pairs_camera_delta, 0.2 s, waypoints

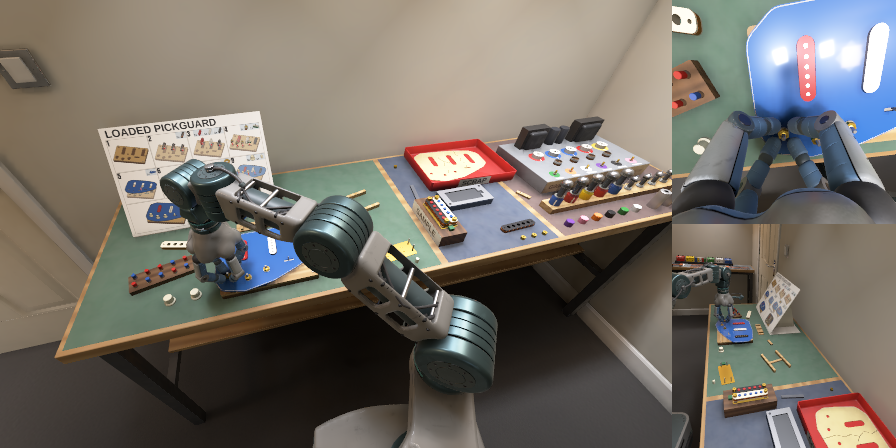R -262 116 704, 0 72 70, 79 43 -44, 20, tips 0 -19 157, 20 0 157, 0 20 157, -19 0 157. Base. Head -3 44. Camera 616, 0 -72 -69

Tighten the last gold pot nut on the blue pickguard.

position x=+0 y=+4 z=+3 rotation rx=+0.0 ry=+0.1 rz=+0.0 grip=+1 thumb thumb_x=+0 thumb_y=-1 thumb_z=+0 index index_x=+0 index_y=+0 index_z=+1 middle middle_x=+0 middle_y=+0 middle_z=+0 ring ring_x=-1 ring_y=+0 ring_z=+0 | base forward=+0 left=+0 turn_left=+0.0 | head pan=+0.1 tilt=+0.0
